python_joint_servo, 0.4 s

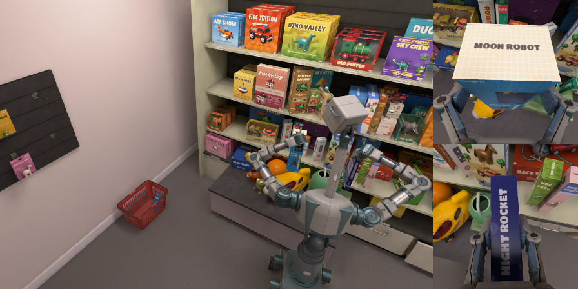R joints 139 49 -96 113 79 -81 -115, 597 -217 991, 67 1 -74, 0 -100 -1, 34. L joints 106 43 -52 116 53 -100 -123, 609 182 1046, 83 1 -56, 1 -100 0, 92. Torso joints 145. Base. Camera -1089 244 2153, 77 25 -59, 31 -95 0
right.servo_j([2.421, 0.855, -1.668, 1.976, 1.370, -1.412, -2.002])
right.gripper.move(0.034)
left.servo_j([1.858, 0.746, -0.906, 2.032, 0.929, -1.752, -2.140])
left.gripper.move(0.092)
torso.move(0.145)
base.move(0.000, 0.000, 0.000)

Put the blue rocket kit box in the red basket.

right.servo_j([2.425, 0.850, -1.667, 1.978, 1.372, -1.417, -1.999])
right.gripper.move(0.031)
left.servo_j([1.856, 0.754, -0.902, 2.038, 0.931, -1.750, -2.142])
left.gripper.move(0.086)
base.move(0.017, 0.109, 0.111)
